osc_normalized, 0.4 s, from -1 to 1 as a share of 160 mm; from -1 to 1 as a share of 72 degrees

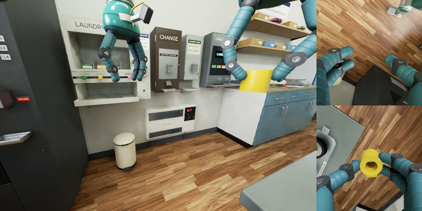R 403 86 193, 1 1 -100, -22 98 1, 26, tips 0 -21 145, 12 22 146, -12 22 147. L 310 336 186, 1 -1 -100, -98 -20 -1, 50, tips 0 34 146, 12 -33 147, -12 -32 146. Base. Camera 171 68 187, 66 70 -28, 73 -68 0

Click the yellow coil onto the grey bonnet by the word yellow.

[0.000, 0.000, 0.000, 0.000, 0.000, 0.000, 0.81, 0.000, 0.000, 0.000, 0.000, 0.000, 0.000, 0.000, 0.000, 0.000, 0.000, 0.000, 0.000, 0.000, 0.000, 0.000, 0.21, 0.000, 0.000, 0.000, 0.000, 0.000, 0.000, 0.000, 0.000, 0.000, 0.021, 0.235, -0.076]
